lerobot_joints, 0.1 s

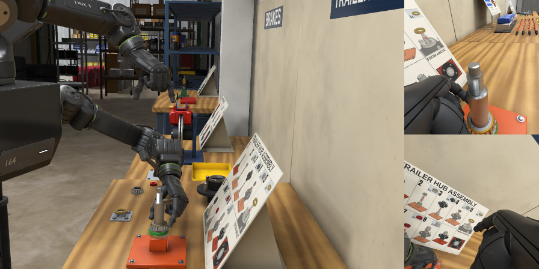R joints 150 4 -114 91 115 -69 78, 456 73 1229, 0 0 -100, 100 0 0, 61, tips 13 -11 103, 13 89 104, 5 36 63, -9 34 56, -18 32 50. L joints 48 46 -57 113 66 -53 45, 488 52 929, -20 -51 -84, -92 38 -1, 37, tips 13 -5 104, 12 -73 105, 5 -36 62, -8 -33 54, -18 -34 49. Torso joints 708. Base. Camera 953 -880 1368, -35 91 -21, 93 37 2
{"right_j1.pos": 150.5, "right_j2.pos": 3.8, "right_j3.pos": -114.2, "right_j4.pos": 91.1, "right_j5.pos": 114.7, "right_j6.pos": -69.0, "right_j7.pos": 77.6, "right_grip.pos": 75, "right_thumb_x.pos": 12.7, "right_thumb_y.pos": -10.6, "right_thumb_z.pos": 103.2, "right_index_x.pos": 12.9, "right_index_y.pos": 88.8, "right_index_z.pos": 103.9, "right_middle_x.pos": 5.1, "right_middle_y.pos": 36.5, "right_middle_z.pos": 62.8, "right_ring_x.pos": -8.6, "right_ring_y.pos": 34.0, "right_ring_z.pos": 56.0, "right_little_x.pos": -18.4, "right_little_y.pos": 32.5, "right_little_z.pos": 50.4, "left_j1.pos": 48.2, "left_j2.pos": 45.7, "left_j3.pos": -56.6, "left_j4.pos": 113.1, "left_j5.pos": 65.9, "left_j6.pos": -52.6, "left_j7.pos": 44.6, "left_grip.pos": 46, "left_thumb_x.pos": 12.8, "left_thumb_y.pos": -5.1, "left_thumb_z.pos": 104.4, "left_index_x.pos": 12.4, "left_index_y.pos": -73.1, "left_index_z.pos": 105.3, "left_middle_x.pos": 5.2, "left_middle_y.pos": -36.4, "left_middle_z.pos": 61.9, "left_ring_x.pos": -8.2, "left_ring_y.pos": -33.3, "left_ring_z.pos": 54.4, "left_little_x.pos": -18.4, "left_little_y.pos": -33.5, "left_little_z.pos": 48.7, "t1.pos": 708.5, "forward.pos": 0.0, "left.pos": 0.0, "turn_left.pos": 0.0}

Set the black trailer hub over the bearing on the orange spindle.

{"right_j1.pos": 150.5, "right_j2.pos": 3.8, "right_j3.pos": -114.2, "right_j4.pos": 91.1, "right_j5.pos": 114.7, "right_j6.pos": -69.0, "right_j7.pos": 77.6, "right_grip.pos": 75, "right_thumb_x.pos": 12.5, "right_thumb_y.pos": -10.3, "right_thumb_z.pos": 103.3, "right_index_x.pos": 12.8, "right_index_y.pos": 88.9, "right_index_z.pos": 104.2, "right_middle_x.pos": 5.1, "right_middle_y.pos": 36.5, "right_middle_z.pos": 62.7, "right_ring_x.pos": -8.7, "right_ring_y.pos": 34.1, "right_ring_z.pos": 55.9, "right_little_x.pos": -18.2, "right_little_y.pos": 32.4, "right_little_z.pos": 50.3, "left_j1.pos": 51.3, "left_j2.pos": 48.1, "left_j3.pos": -54.1, "left_j4.pos": 113.2, "left_j5.pos": 72.0, "left_j6.pos": -55.3, "left_j7.pos": 42.3, "left_grip.pos": 47, "left_thumb_x.pos": 12.8, "left_thumb_y.pos": -5.0, "left_thumb_z.pos": 104.4, "left_index_x.pos": 12.5, "left_index_y.pos": -73.6, "left_index_z.pos": 105.3, "left_middle_x.pos": 5.2, "left_middle_y.pos": -36.3, "left_middle_z.pos": 61.2, "left_ring_x.pos": -8.6, "left_ring_y.pos": -33.3, "left_ring_z.pos": 55.1, "left_little_x.pos": -17.7, "left_little_y.pos": -32.9, "left_little_z.pos": 49.4, "t1.pos": 708.5, "forward.pos": 0.0, "left.pos": 0.0, "turn_left.pos": 0.0}
